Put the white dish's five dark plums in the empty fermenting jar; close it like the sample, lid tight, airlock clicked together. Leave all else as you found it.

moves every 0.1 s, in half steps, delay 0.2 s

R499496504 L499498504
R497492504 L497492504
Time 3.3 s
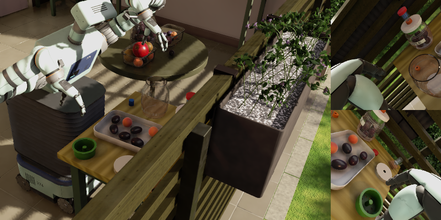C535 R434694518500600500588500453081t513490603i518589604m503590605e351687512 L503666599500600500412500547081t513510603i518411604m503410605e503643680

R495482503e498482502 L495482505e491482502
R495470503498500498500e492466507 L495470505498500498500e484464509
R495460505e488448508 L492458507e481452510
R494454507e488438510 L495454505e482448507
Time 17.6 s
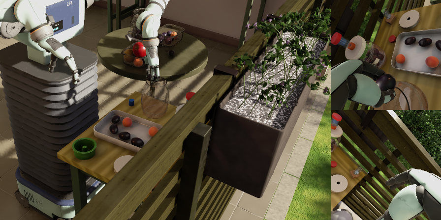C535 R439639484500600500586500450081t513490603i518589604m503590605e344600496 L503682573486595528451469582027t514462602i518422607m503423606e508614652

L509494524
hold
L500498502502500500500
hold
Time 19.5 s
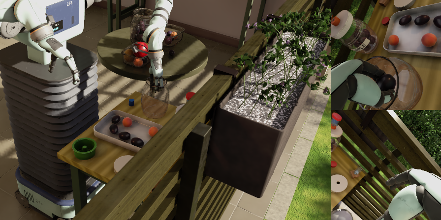C535 R439639484500600500586500450081t513490603i518589604m503590605e344600496 L505703580481593532452463579027t514462602i518422607m503423606e509627654

L497558504515502505500
L497556504517502506500
L498550502515502505500
L498544502512502502500
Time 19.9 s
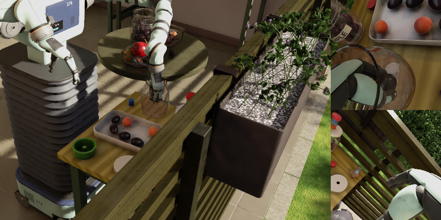C535 R439639484500600500586500450081t513490603i518589604m503590605e344600496 L505716580477587544455451574027t514462602i518422607m503423606e508635646

L499524504506502501500
L499506504502500500500
hold
hold
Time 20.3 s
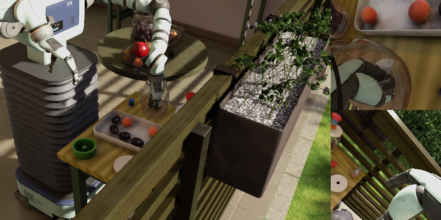C535 R439639484500600500586500450081t513490603i518589604m503590605e344600496 L505722581475584549456445571027t514462602i518422607m503423606e507639643

Lt500497499i500502501m500493500
Lt500495498i501491498m500491500
Li501491498m500491499
Lt500495498i501491497m500491499
Li500491496m500491498
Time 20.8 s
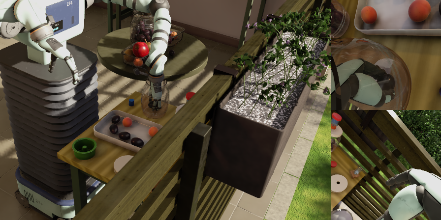C535 R439639484500600500586500450081t513490603i518589604m503590605e344600496 L505722581476584549456445571032t514460602i518416606m503416606e507639642

Lt500501500i500492497m500493499
Lt500502501i500495498m500494499
Li500495498
Lt500502501i500495498m500497500
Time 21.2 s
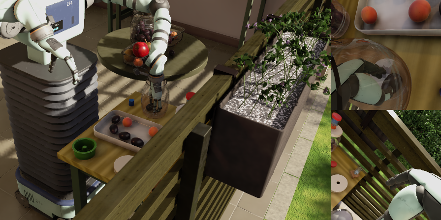C535 R439639484500600500586500450081t513490603i518589604m503590605e344600496 L505722581476584549456445571039t514457601i519406602m503406604e507639643

Lm500497500
Li500496498
Li500497498
hold
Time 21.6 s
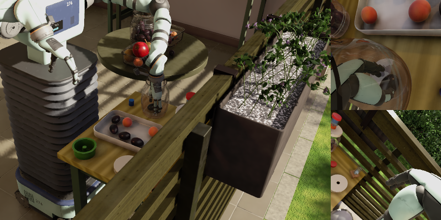C535 R439639484500600500586500450081t513490603i518589604m503590605e344600496 L505722581476584549456445571045t514459602i519401600m503401604e507639643

hold
Li500497498
hold
L500492502i500497499
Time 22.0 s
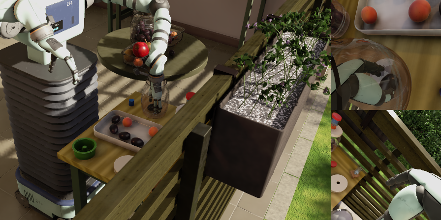C535 R439639484500600500586500450081t513490603i518589604m503590605e344600496 L505722581476584549456445571046t514460602i519402600m503401604e507639643

L497472504500500502500
L497452504499498506500
L497442504501496506500
L497438504501496506500
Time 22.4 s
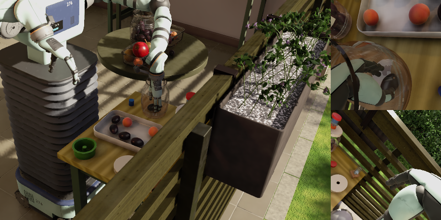C535 R439639484500600500586500450081t513490603i518589604m503590605e344600496 L504717581474583549457445571047t514460602i519400599m503401604e507636644

L497438504502496509500
L497438504504496509500
L498436502509498508500
L498434502511500508500t500501501
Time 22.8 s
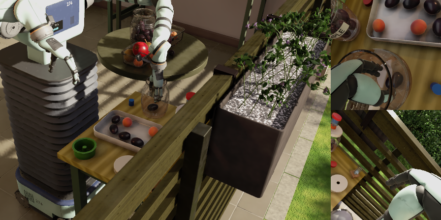C535 R439639484500600500586500450081t513490603i518589604m503590605e344600496 L504704581468581549458441569047t514460602i519399599m503401604e508628646

L495430503511500506500
L495426503507500504500e494452491
L497422504504500503500e494452501
L496424501500502500500e493456503
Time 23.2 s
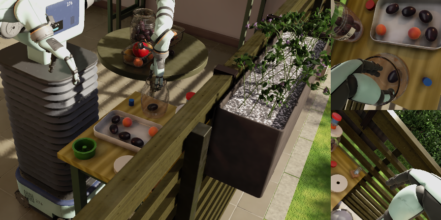C535 R439639484500600500586500450081t513490603i518589604m503590605e344600496 L503689581464576554460435565048t514460603i519399599m503401604e507618644

L490444480489506494500
L485474454478510487500
L479510432473512484500
L476538417472512486500
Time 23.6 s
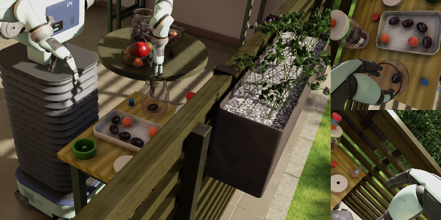C535 R439639484500600500586500450081t513490603i518589604m503590605e344600496 L501678576470582550460442571048t514461603i519399599m503401604e506612644

L477550413474512486500
L475554413472510486500
L475554415472510488500
L477554415472512488500
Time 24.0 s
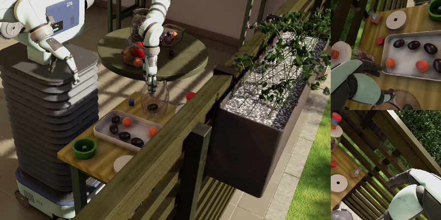C535 R439639484500600500586500450081t513490603i518589604m503590605e344600496 L497688556483592535462461584048t514461603i519399599m503401604e504621633

L477554415472512488500
L477556415470510490500
L481564425470510490500
L484572439471510490500
